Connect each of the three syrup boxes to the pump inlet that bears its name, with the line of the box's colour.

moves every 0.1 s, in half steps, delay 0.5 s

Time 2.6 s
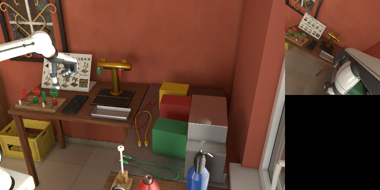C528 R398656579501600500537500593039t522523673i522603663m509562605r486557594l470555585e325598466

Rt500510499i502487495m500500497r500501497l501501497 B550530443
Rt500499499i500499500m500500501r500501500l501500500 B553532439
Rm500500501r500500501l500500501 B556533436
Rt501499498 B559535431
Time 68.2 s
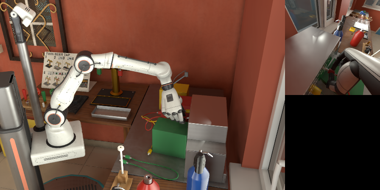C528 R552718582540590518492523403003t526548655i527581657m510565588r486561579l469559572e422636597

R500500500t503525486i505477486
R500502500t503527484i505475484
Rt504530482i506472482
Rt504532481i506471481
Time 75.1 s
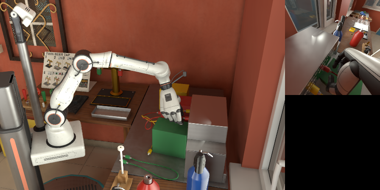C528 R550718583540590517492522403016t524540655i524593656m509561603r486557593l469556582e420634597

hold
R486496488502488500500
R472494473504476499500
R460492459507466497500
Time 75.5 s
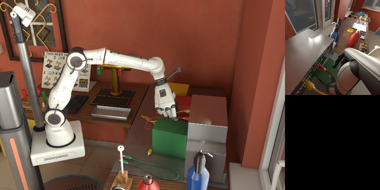C528 R543712584540590517492522403016t524540654i524594656m509562605r486557594l470556584e413630598

R453496454509460497500
R450500455507460497500
R450506459505462495500
R453512466503466494500
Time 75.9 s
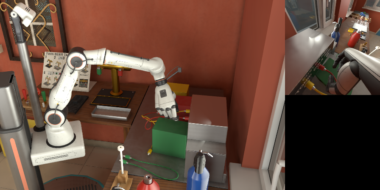C528 R542712584539590519495523403016t524540654i524594656m509562605r486557594l470555584e412630597

R456514469501468494500
R461516475501472494500
R461520477501474494500
R464520482499476494500
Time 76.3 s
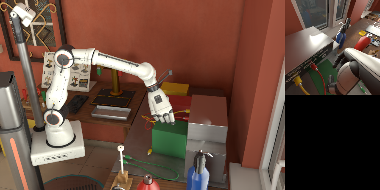C528 R534712577534588532519527406016t524540654i524594656m509562605r486557594l470555584e399625592

R466520484497478493500
R470522487497480495500
R469524489497480495500
R471524489497482493500
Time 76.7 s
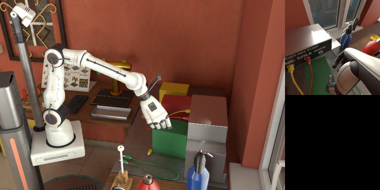C528 R523715570527586543546528416016t524540654i524594656m509562605r486557594l470555584e390623591

R473524492497484493500
R475526494497482493500
R476528496497482493500
R478528498495484495500
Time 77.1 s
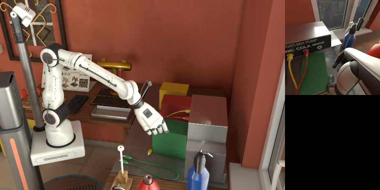C528 R516720566523586546561524424016t524540654i524594656m509562605r486557594l470555584e385622590

R480530501495486495500
R484530501497486493500
R484530501495484493500
R485530504495486493500
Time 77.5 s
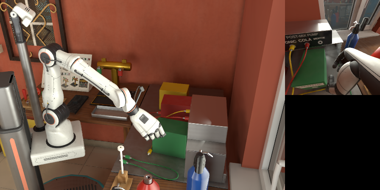C528 R510726564521586547572520433016t524540654i524594656m509562605r486557594l470555584e384622590

R487530506495486493500
R487532506495486493500
R487532506495486493500
R489534508493488493500
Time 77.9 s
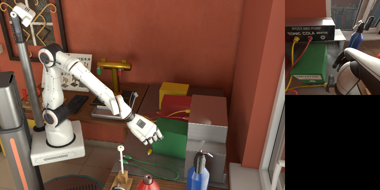C528 R506733564519586547580515441016t524540654i524594656m509562605r486557594l470555584e384622589

R490532509493488493500
R490534511493488493500
R492534509495488493500
R492534509495488493500
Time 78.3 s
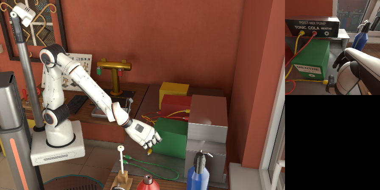C528 R503739565518587545586508450016t524540654i524594656m509562605r486557594l470555584e386622588

R494530509493488493500
R495524507493492495500
R495518505495494495500
R497510504
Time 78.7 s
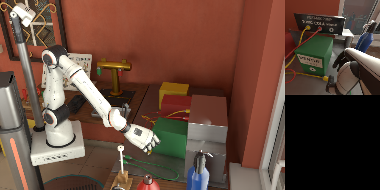C528 R501747567518589543591502459016t524540654i524594656m509562605r486557594l470555584e389623586

hold
hold
hold
hold
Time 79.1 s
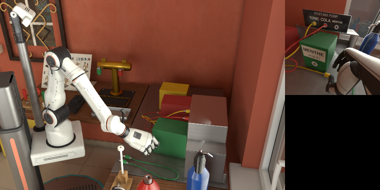C528 R499754569518590540594496466016t524540654i524594656m509562605r486557594l470555584e393624583

hold
R500500502
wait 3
R505512505
R513526508
R516536511500502500500
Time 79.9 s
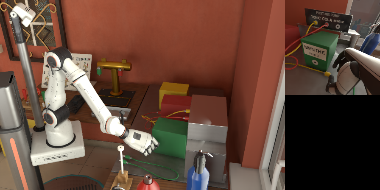C528 R499755569519590540595495468016t524540654i524594656m509562605r486557594l470555584e394624583

R516538511500504500500
R511536508
R504530503
R500522500
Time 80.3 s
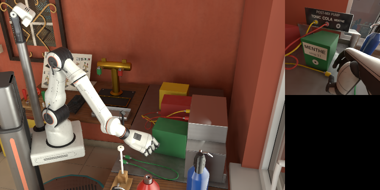C528 R500756570519590540595495468016t524540654i524594656m509562605r486557594l470555584e395625582

R498516500
R498508500
hold
Rt499501501i500498500
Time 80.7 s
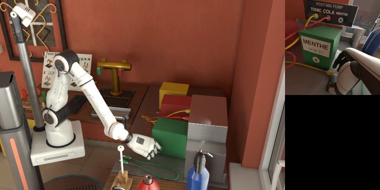C528 R503766572519590540594495467016t524540654i524594656m509562605r486557594l470555584e403627580

Rt500504501i501495500
hold
Rt499503501i500495501
Rt499502500i500495500
Ri501495500
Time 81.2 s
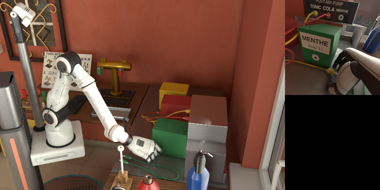C528 R503768572519590540594495466016t525541654i524594656m509562605r486557594l470555584e406629578

Rt499502501i501494500
Rt499503501i501495500
Rt499499501i500499500
Rt500510496i502490494m500500498r500500498l500500499
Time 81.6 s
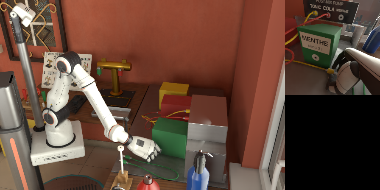C528 R503768572519590540594495466009t526544654i525588657m509562605r486557594l470555584e406629578

Rt502522489i504479486m500500496r500500496l501500496
Rt503531483i506472480m500500495r500500496
Rt503529485i505473482m500500495r500500496l501501496
Rt503526487i504475485m500500495r500500496l501501496
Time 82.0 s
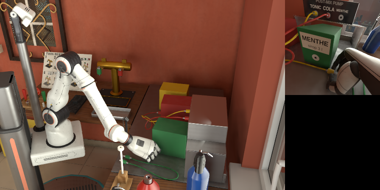C528 R503768572519590540594495466005t525546655i526583657m509562605r486557594l470555584e406629578

Rt502522490i504478488m500500496r500500496
Rt502518493i503482491m500500496r500501496l500501497
Rt501514495i502485493m500500496r500501496l500501497
R496500501t502519491i504480489m500500496r500501496l500501497
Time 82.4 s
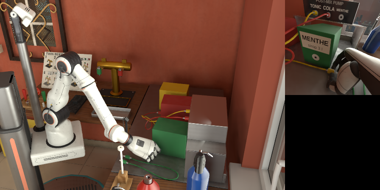C528 R503769572519590540594495466002t525548653i526582655m509562600r486557590l470556581e406629578

R485496504502498498500t503522490i505477487m500500496r499501496l500501497
R471490505504494499500t503525487i505475484m500501497l500501497
R465486506507492497500m500501497r499502498l500501498
R460486508506492499500t502521490i504479487m500502498r500502498l500501498
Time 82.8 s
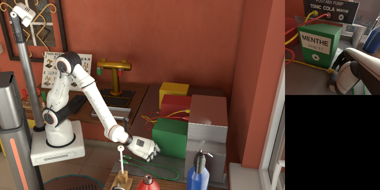C528 R503768572519590540594495466002t525548653i526582656m509562595r486557585l470557577e406629578

R458488509506492499500t503522490i504478487l500501499
R458490509506490499500t503525487i504475484r500502499
R460492512504486499500t504528485i505472482
R460496512504484501500t504529484i506471481
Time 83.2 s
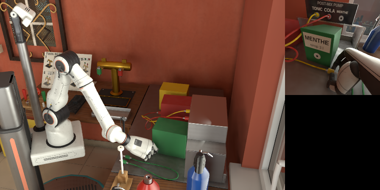C528 R499767573519589542595495469002t525548653i526582656m509562590r486558581l469559573e404628578

R461496514506484501500
R465498515506482501500
R469498517504478501500
R473498518504474501500
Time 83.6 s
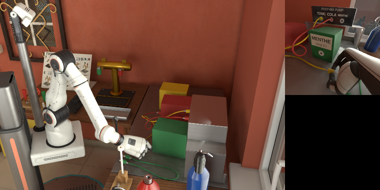C528 R490765575517587546597494475003t525548653i526582656m509564588r486560579l469560571e399626579

R475498518502472500500
R476498520502470500500
R480498525502468500500
R481498527502466502500
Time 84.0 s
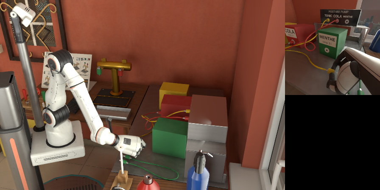C528 R483764578512586550599495485003t525548653i526582656m509564588r486561579l469560571e397626578

R483498530500462502500
R483498532500460500500
R482500536500460500500
R482500538500458500500
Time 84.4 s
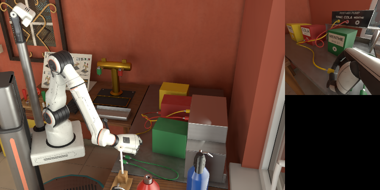C528 R476763583500585553600494508003t525549653i526582656m509564588r486561579l469560571e398626576

R481498540498458500500
R479498541498456498500
R477498543498456498500t504528485i505473482
R479500541498460498500
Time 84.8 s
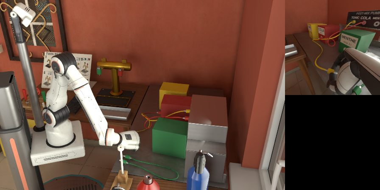C528 R472763588487585551595495532003t525549653i526582656m509564588r486561579l469560571e402628575

R481500540498464498500t505529484i506472481
R484500534498470498500
R490498525499480496500
R497498516499488496500t504526486i506475484r499501499
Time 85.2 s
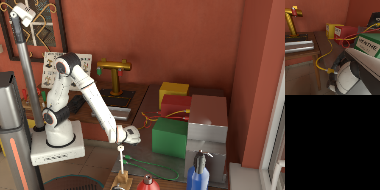C528 R466763596473586543579495561003t525549653i526582656m509564588r486561579l469560571e406629576

R505498507499496496500t503522489i505478487m500501499
R512500500499504496500t502518492i504482490m500501498r499502498l500501499
R518502491498512498500t502514495i503486493
R521504483500518498500t502513495r500501499
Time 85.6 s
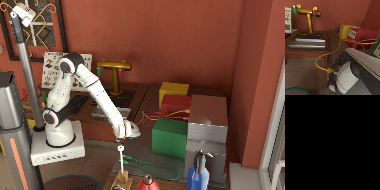C528 R462763604464588531558495581003t526549653i526582656m509564588r486561579l469560571e409630579

R526506478500524498500m500500501l501499501
R529506474500528500500t502517492i501483490m500499502r500499501
R531506473500530500500t502515493i502485491
R533506471500532498500t502518492i504482490
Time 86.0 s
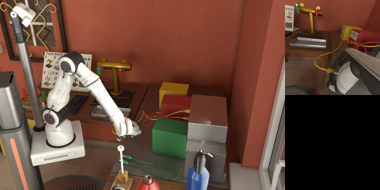C528 R464763605466590529557495582004t526548654i529582657m509565587r485562578l468560571e409630580

R533506471500532498500t502521490i504479488
R531506471498532500500t503524488i504476485
R529506472498532500500t503527485i502474482
R527506474498530498500t504530483i503471480
